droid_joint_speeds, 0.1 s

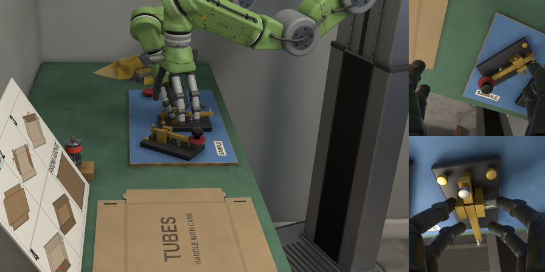R joints -11 16 42 30 145 132 -101, 499 -64 60, -34 16 -93, -43 -90 0, 47, tips 18 -32 147, 18 32 147, -18 23 145, -18 -23 146. L joints -5 33 10 71 118 151 -147, 608 148 167, 0 0 -100, 0 -100 0, 126, tips 18 74 147, 18 -74 147, -18 -74 147, -18 74 147. Torso joints 802. Base. Camera 1149 1320 705, -42 -80 -43, -89 45 5

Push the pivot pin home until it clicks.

[0.00, 0.00, 0.00, 0.00, 0.00, 0.00, 0.00, 0.54, 0.000, -0.012, -0.004, 0.000, 0.011, -0.005, 0.000, 0.000, 0.000, 0.000, 0.000, 0.000, 0.00, 0.00, 0.00, 0.00, 0.00, 0.00, 0.00, 0.00, 0.000, 0.000, 0.000, 0.000, 0.000, 0.000, 0.000, 0.000, 0.000, 0.000, 0.000, 0.000, 0.000, 0.000, 0.000, 0.00]
